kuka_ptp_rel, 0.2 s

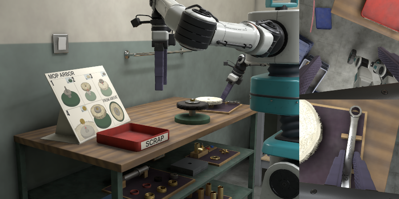R joints 53 56 -38 38 -100 64 -40, 584 -621 859, 45 8 -89, 16 -99 0, 19. L joints 121 84 -98 124 -74 107 -108, 320 371 1075, 0 0 -100, 50 -87 0, 128. Torso joints 392. Base. Camera -359 1329 1227, 60 -79 -17, -80 -60 -1

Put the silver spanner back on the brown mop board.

R: PTP_REL {A1 0.25, A2 -0.28, A3 -0.04, A4 -0.60, A5 -0.04, A6 -0.02, A7 -0.32}
R: GRIP(40.4)
L: PTP_REL {A1 -0.01, A2 -0.09, A3 -0.01, A4 -0.04, A5 0.01, A6 -0.01, A7 0.05}
